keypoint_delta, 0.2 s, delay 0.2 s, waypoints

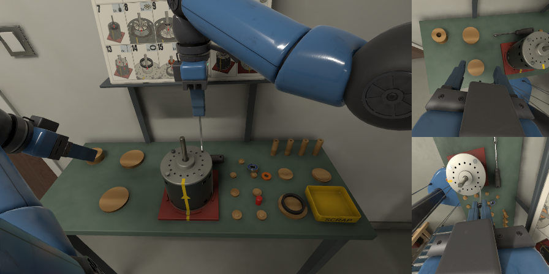R -29 245 405, 0 100 0, 4 0 100, 9. L -321 304 332, 20 82 54, 94 0 -34, 66. Base. Camera 1314, -3 64 77, 100 5 0

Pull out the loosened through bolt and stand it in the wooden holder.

R548498495488501522497499503 L499500500 B500500500
